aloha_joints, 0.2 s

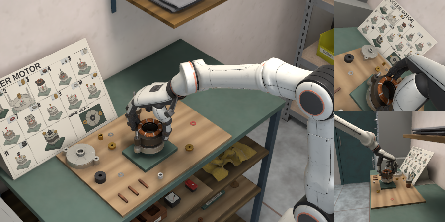R joints 6 7 113 11 29 -37, 646 -11 117, 1 -3 -100, 99 16 0, 84, tips 21 13 177, 33 119 178, 8 118 178, -14 61 79, -31 59 72. Torso joints 411. Camera -165 944 1325, 46 -59 -67, -78 -63 2
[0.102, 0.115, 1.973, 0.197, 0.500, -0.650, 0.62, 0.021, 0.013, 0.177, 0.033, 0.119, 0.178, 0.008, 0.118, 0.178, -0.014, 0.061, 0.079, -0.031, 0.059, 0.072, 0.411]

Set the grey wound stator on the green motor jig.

[0.101, 0.121, 1.986, 0.218, 0.479, -0.658, 0.51, 0.024, 0.039, 0.175, 0.032, 0.105, 0.177, 0.009, 0.105, 0.176, -0.015, 0.061, 0.079, -0.031, 0.059, 0.072, 0.411]
